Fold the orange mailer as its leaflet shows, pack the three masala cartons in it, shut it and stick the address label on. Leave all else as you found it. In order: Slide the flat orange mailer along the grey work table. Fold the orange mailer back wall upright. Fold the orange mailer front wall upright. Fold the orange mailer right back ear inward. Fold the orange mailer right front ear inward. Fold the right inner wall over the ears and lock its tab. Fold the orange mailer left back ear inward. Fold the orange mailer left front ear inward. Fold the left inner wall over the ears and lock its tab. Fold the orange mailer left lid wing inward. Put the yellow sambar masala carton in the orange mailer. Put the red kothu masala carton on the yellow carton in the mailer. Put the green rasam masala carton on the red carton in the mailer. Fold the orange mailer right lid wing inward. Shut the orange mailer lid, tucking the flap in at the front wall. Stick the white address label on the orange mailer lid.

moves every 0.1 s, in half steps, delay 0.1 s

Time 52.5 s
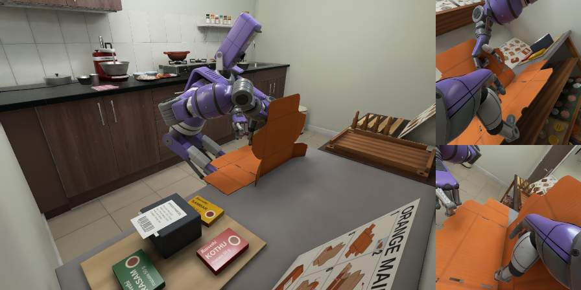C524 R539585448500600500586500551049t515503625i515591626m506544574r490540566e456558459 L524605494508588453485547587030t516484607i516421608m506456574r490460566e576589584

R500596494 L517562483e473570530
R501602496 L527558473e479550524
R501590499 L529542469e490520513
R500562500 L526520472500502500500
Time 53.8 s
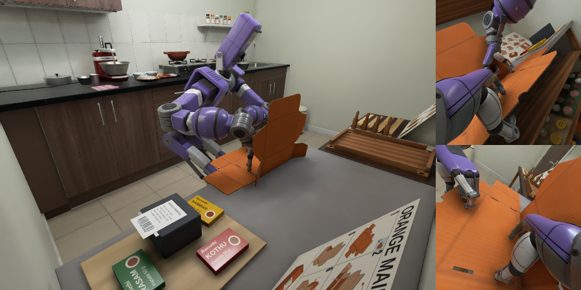C524 R539611447501600500586499550050t515502625i515590626m506544574r490540566e453564461 L531617487508588454486547587030t516484607i516421608m506456574r490460566e572598588

R497522500
Rt500502500
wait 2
R499522499i500502500 L501494496
R499526499t500503500 L503484494504498501500
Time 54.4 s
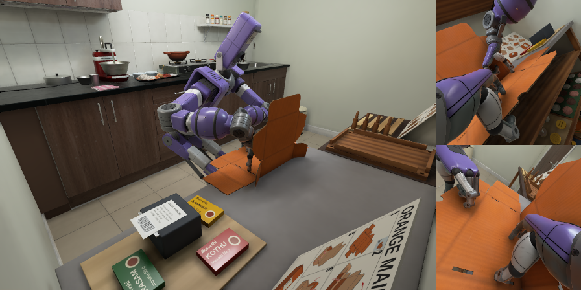C524 R539611447501600499586499550050t515501624i515590625m506544574r490540566e453565461 L531617487508588454486547587030t516484607i516421608m506456574r490460566e572598588

R499530499 L504470493514498503500
R497532500 L504460490523500503500
R496532499t499505501i499503500 L510456485527500504500e516426453
Ri499504500 L516456479527500504500e517408452
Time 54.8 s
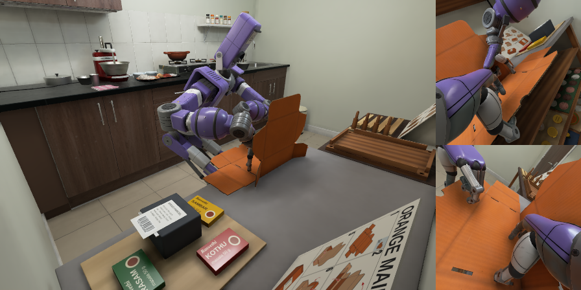C524 R540611447502600499586499551050t515501624i515589625m506544574r490540566e453565461 L532610486506594466484534593032t517486608i516421608m506456574r490460566e574588581

R496534499t499506501 L521458473528500506500e513402453
L526464469527500504500e506408460
Ri499505499 L534466466517500503500t499498498e506418475
Rt500506500 L543470469507500501500e510432490
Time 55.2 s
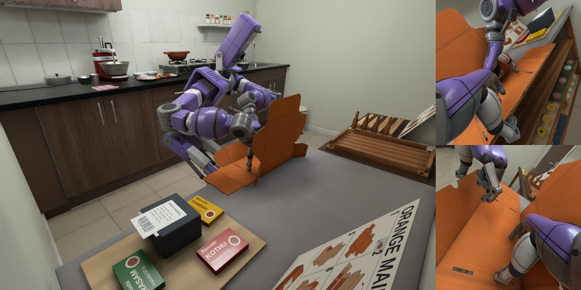C524 R540611447502600499586499551050t515501624i515590625m506544574r490540566e453565461 L537602481503598483484518597032t517486608i516421608m506456574r490460566e576570574

Rt499507500i500505499 L551480472t498497498e513440502
Ri501504500 L557488472500502500500e513456507
L561498474e508478506
Rt498506501 L560508478t497499499
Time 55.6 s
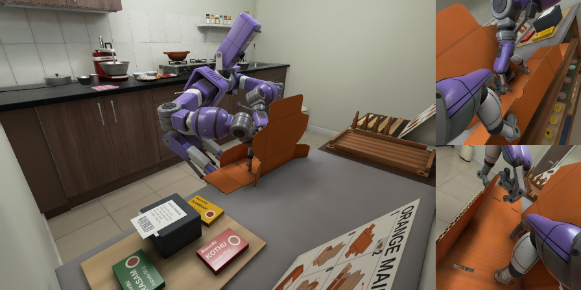C524 R540611447501600499587500550050t516503624i513592625m506544574r490540566e453564461 L545599477503599483485517597030t517484607i516421608m506456574r490460566e578561574

Ri502502500 L555516479t497499499
Ri502502500 L548520483500502500500
Ri503502501 L531516489t497500499
hold
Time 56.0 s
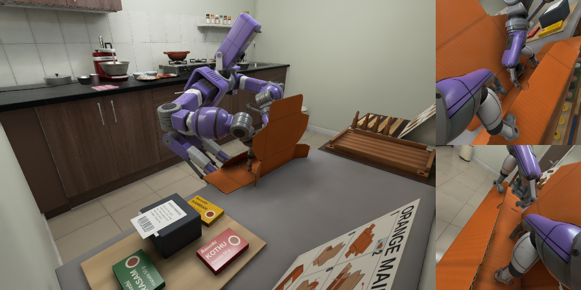C524 R540611447501600499587500550050t516503624i514591625m506544574r490540566e453564461 L555601473503599483485517597029t516483607i516421608m506456574r490460566e579562575

hold
Rt497506501
Ri503502500 L506508497t498501500
Lt499501500
hold
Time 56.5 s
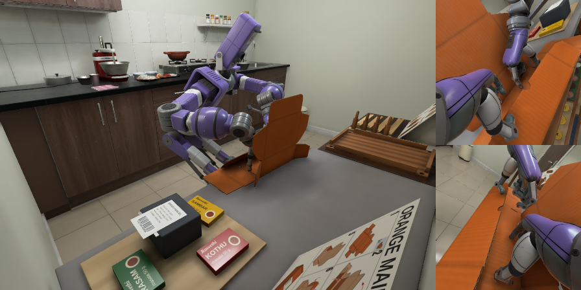C524 R540611447501600499587500549049t516503625i514591625m506544574r490540566e453565461 L555601473503598483485517597030t515484607i516421608m506456574r490460566e579562575

Ri503502500 Lt499501500
Rt496506500 L501506499t499502500
L490502504501504501500
Ri504501500 L479496510501506501500t500502500
L466496514
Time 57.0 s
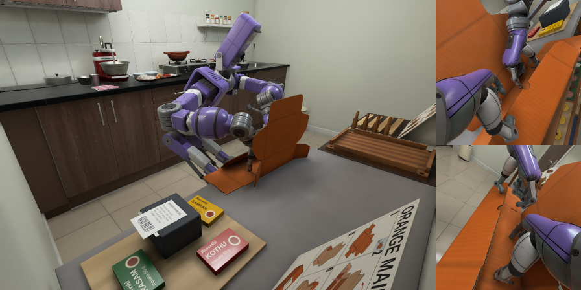C524 R540611447501600499587500549049t516503624i514591625m506544574r490540566e453565461 L554601474502599483487517598031t514485607i516421608m506456574r490460566e579562575

L465498515t500504503i499497504
Ri503501501 L493500518506494500500t500510511i499492512e506488506
Rt497506500 L524506521510488501500t499514516i500491516
Ri503500501 L527528516510490501500t499508514
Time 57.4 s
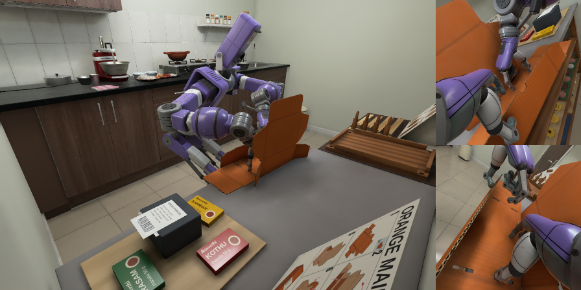C524 R540611447501600499587500549050t516503624i515592625m506544574r490540566e453565461 L550599478502599485485515598042t516492614i515415617m506456574r490460566e581560577

L511552506
L500556500t500496502i500498502
L499546501
Rt498506501 L500526500t502496499
